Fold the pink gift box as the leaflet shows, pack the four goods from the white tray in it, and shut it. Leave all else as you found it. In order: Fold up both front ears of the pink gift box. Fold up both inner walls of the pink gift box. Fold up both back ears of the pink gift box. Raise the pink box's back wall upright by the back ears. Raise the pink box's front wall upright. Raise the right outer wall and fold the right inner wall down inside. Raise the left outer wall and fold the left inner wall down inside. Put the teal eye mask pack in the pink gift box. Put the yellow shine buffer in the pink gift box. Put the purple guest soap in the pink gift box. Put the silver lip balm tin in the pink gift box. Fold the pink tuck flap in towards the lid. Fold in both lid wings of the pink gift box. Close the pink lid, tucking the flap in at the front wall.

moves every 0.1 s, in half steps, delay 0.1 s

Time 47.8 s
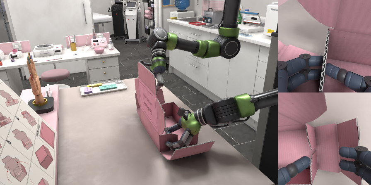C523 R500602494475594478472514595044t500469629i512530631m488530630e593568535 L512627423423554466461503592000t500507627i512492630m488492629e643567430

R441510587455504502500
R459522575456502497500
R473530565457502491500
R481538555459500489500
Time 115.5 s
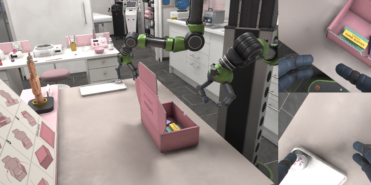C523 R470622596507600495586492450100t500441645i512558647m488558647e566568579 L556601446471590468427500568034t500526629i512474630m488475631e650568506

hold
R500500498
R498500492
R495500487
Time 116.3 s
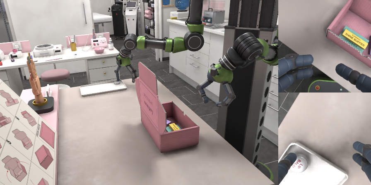C523 R467624592507600496586492450100t500441645i512558647m488558647e565568579 L556601446471590468427500568034t500526629i512474630m488475631e650568506

R491500479
R492500483t500500501
R495500487
R498498492
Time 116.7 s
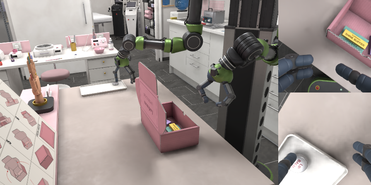C523 R466624588507600496586492450100t500440646i512558647m488558647e563568579 L556600446471590468427500568034t500526629i512474630m488475631e650568506

Rt500501500
R500486500
R496474501
R480464504500500502500
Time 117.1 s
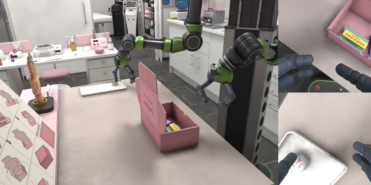C523 R465622588507600496586492450100t500441646i512558647m488558647e563568579 L556601446471590468427500568034t500526629i512474630m488475631e650568506

R461464509503500505500
R443468511506500509500
R437476512506500509500
R445482510504500507500
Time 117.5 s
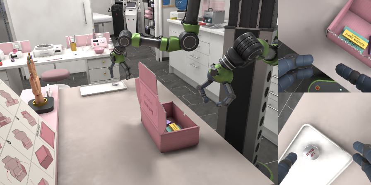C523 R456616589503600498586497450099t500441646i512558647m488558647e556567579 L556601446471590468427500568034t500526629i512474630m488475631e650568506

R459486509504500507500
R477490507
hold
hold
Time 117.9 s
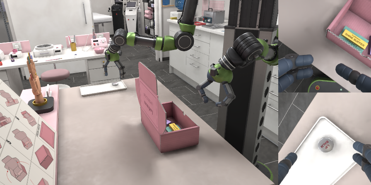C523 R450615591500600500586500450099t500441646i512558647m488558647e552567579 L556601446471590468427500568034t500526629i512474630m488475631e650568506

hold
R502500500
hold
R502502500t500507500i500492500m500492500
R502504500t500511500i500488500m500488500
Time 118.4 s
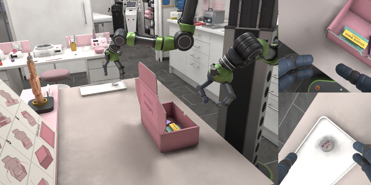C523 R450615591500600500586500450099t500442646i512558647m488558647e552567579 L556601446471590468427500568034t500526629i512474630m488475631e650568506

R504508499t500511500i500488500m500488500
R503514497t500511500i500488500m500488500
R503518497t500511500i500488500m500488500
R503520497t500511500i500488500m500488500
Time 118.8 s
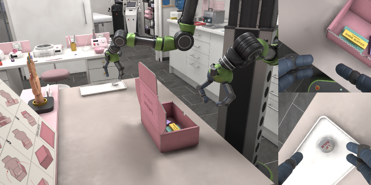C523 R450617590500600500586500450071t500455646i512543647m488543647e552567579 L556601446471590468427500568034t500526629i512474630m488475631e650568506

R504520499t500503499i500498500m500498500
R502520500t500511498i500491499m500491499
R502518500t500502500i500498500m500498500
R502518500t500511499i500491499m500491499
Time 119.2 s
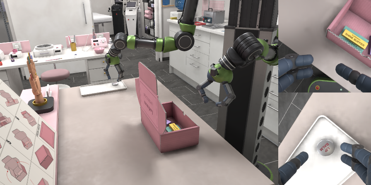C523 R451621590500600500586500450051t500466645i512533646m488534646e552567579 L556601446471590468427500568034t500526629i512474630m488475631e650568506

R502520500t500499500i500501500m500501500
R502520502t500498500i500501500m500501500
R502518502t500496501
R502516502
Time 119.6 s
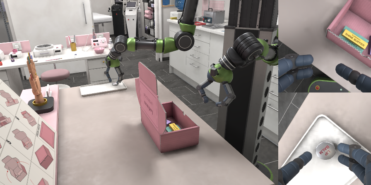C523 R451625590500600500587500450048t500467645i512532646m488532646e552567579 L556601446471590468427500568034t500526629i512474630m488475631e650568506

R502512500
R502510500
hold
hold
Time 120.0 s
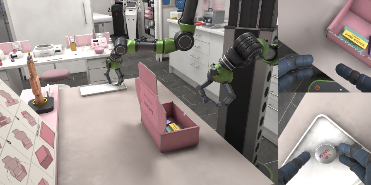C523 R450627590500600500586500450050t500466646i512532646m488532646e552567579 L556601446471590468427500568034t500526629i512474630m488475631e650568506

hold
Rt500505500i500496501m500496501
hold
Rt500505500i500495500m500495500
Rt500505500i500495500m500494500
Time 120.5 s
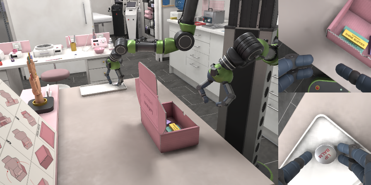C523 R451627590500600500586500450042t500470646i512530647m488530647e552567579 L556601446471590468427500568034t500526629i512474630m488475631e650568506

Rt500505500i500494500m500494500
Rt500506500i500495500m500495500
Rt500506500i500495500m500494500
Rt500501500i500498500m500494500
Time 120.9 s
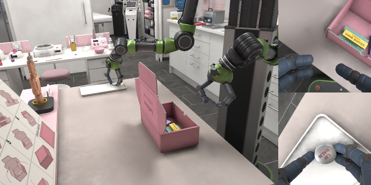C523 R450627590500600500586500450034t500474646i512525647m488525647e552567579 L556601446471590468427500568034t500526629i512474630m488475631e650568506

Rt500504499i500497499m500497499
Rt500509497i500494498m500494498
Rt500514495i500490497m500491497
Rt500514495
Ri500490497m500490497
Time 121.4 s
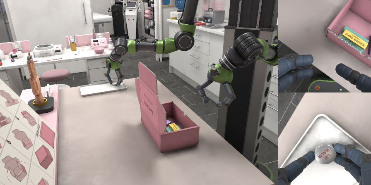C523 R451627590500600500586500450030t500476645i512524647m488523647e552567579 L556601446471590468427500568034t500526629i512474630m488475631e650568506

Ri500489497
hold
hold
R502482502
R502462500
